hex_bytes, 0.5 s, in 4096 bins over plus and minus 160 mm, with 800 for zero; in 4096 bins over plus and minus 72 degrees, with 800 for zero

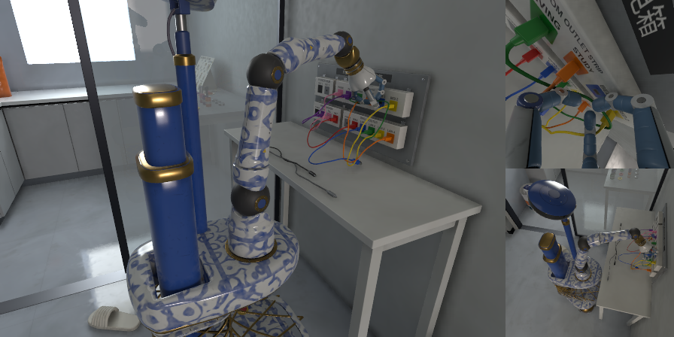R 425 214 1089, 62 76 21, 62 -32 -71, 19, tips 0 -22 132, 10 7 128, -16 10 133. Base. Camera 443, 0 39 92, 100 1 0

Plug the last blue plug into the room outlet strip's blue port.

53C6D05DA7FE7F980FC108008198007E47E380380080080080C8007FF
